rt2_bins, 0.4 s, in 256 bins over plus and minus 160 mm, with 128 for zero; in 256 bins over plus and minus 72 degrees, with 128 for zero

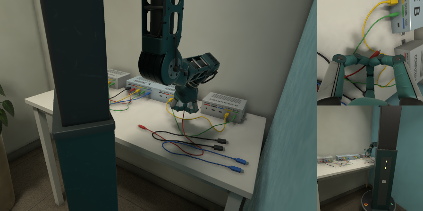R 305 209 72, 26 37 -89, 96 -17 21, 1, tips 0 -10 136, 6 3 133, -9 5 136. Base. Camera -135 -453 454, 39 82 -43, 91 -40 5

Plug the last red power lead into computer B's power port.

0 189 126 110 138 123 100 255 128 131 127 125 126 126 131 126 126 128 128 128
